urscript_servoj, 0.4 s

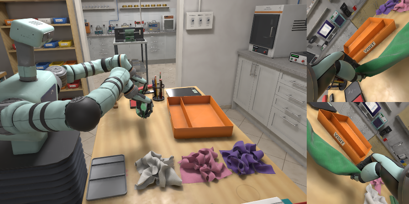R joints 101 55 -73 111 -144 100 -131, 529 -88 1031, -2 0 -100, 100 0 -2, 1, tips 13 30 105, 17 44 106, 4 43 106. L joints 86 57 -53 112 98 -112 106, 534 128 1042, -1 0 -100, -100 0 1, 3, tips 12 -26 106, 18 -41 105, 4 -42 106. Torso joints 214. Base. Camera 476 -868 1448, 11 90 -41, 99 -13 -3
servoj([1.7548, 0.9657, -1.2667, 1.9378, -2.5141, 1.7366, -2.2793]) # right
rq_move(251) # right
set_thumb([0.013, 0.030, 0.105]) # right
set_index([0.017, 0.044, 0.106]) # right
set_middle([0.004, 0.043, 0.106]) # right
servoj([1.5007, 0.9878, -0.9312, 1.9588, 1.7103, -1.9583, 1.8521]) # left
rq_move(247) # left
set_thumb([0.012, -0.026, 0.106]) # left
set_index([0.018, -0.041, 0.105]) # left
set_middle([0.004, -0.042, 0.106]) # left
set_torso([0.214])
set_base([0.000, 0.000, 0.0000])

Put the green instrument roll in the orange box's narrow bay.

servoj([1.7608, 0.9383, -1.2731, 1.8714, -2.5067, 1.7215, -2.3011]) # right
rq_move(255) # right
set_thumb([0.014, 0.043, 0.101]) # right
set_index([0.017, 0.036, 0.103]) # right
set_middle([0.004, 0.040, 0.104]) # right
servoj([1.4903, 0.9705, -0.9159, 1.8930, 1.6853, -1.9302, 1.7743]) # left
rq_move(255) # left
set_thumb([0.014, -0.040, 0.102]) # left
set_index([0.017, -0.034, 0.103]) # left
set_middle([0.004, -0.038, 0.104]) # left
